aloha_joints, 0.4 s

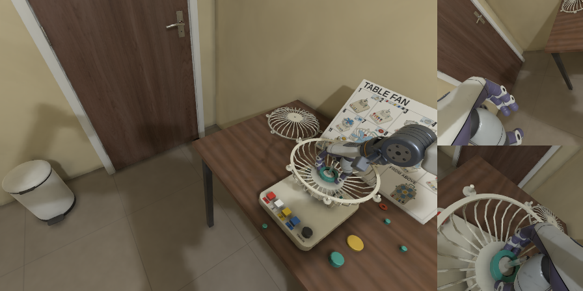R joints 89 58 -104 99 82 -39 9, 587 -238 138, 0 -1 -100, 81 59 0, 44, tips 15 17 124, 24 76 125, 7 76 125, -10 43 56, -22 42 51. L joints 90 119 -46 127 110 -87 15, 280 451 425, 0 -1 -100, -100 0 0, 26, tips 15 -26 124, 24 -67 126, 6 -67 125, -10 -40 66, -22 -39 59. Torso joints 682. Base. Head 10 44. Camera 131 15 638, 71 13 -69, 17 -98 0
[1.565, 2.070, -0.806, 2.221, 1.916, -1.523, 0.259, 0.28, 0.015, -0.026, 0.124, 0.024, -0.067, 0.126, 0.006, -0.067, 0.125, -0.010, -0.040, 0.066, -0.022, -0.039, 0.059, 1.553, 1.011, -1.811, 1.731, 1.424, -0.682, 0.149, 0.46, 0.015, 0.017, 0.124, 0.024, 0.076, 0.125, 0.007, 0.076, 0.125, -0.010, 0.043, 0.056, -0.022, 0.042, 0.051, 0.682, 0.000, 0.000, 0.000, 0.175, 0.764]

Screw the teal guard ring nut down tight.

[1.565, 2.070, -0.807, 2.223, 1.915, -1.522, 0.260, 0.28, 0.015, -0.026, 0.124, 0.024, -0.067, 0.126, 0.006, -0.068, 0.125, -0.010, -0.040, 0.066, -0.021, -0.039, 0.059, 1.431, 0.952, -1.670, 1.879, 0.815, -1.094, 1.195, 0.31, 0.016, 0.036, 0.121, 0.023, 0.065, 0.123, 0.006, 0.064, 0.122, -0.011, 0.043, 0.055, -0.021, 0.041, 0.051, 0.683, 0.000, 0.000, 0.000, 0.175, 0.764]
